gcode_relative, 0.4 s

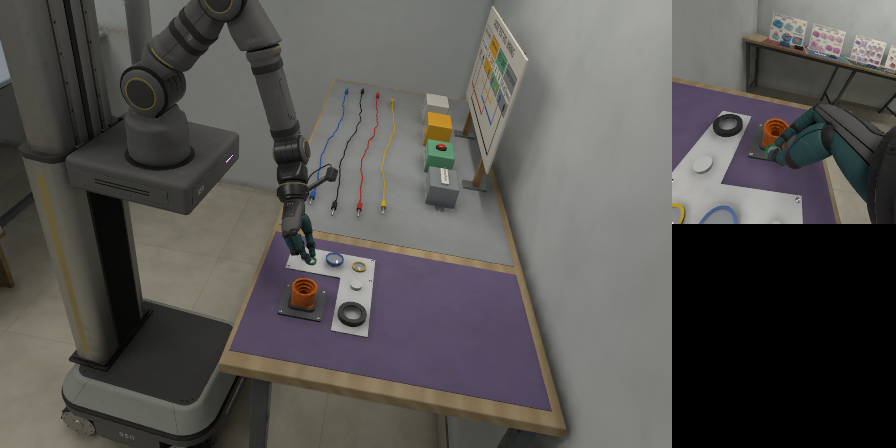R 456 -143 75, 52 -12 -84, -19 -98 2, 3, tips 13 27 105, 13 48 106, 5 37 57. Base. Camera 603 -883 701, -11 80 -58, 97 23 13

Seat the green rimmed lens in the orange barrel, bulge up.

G91 G1 X5.1 Y-42.2 Z-8.2 A0.1 B-5.8 C-6.5 S0.3
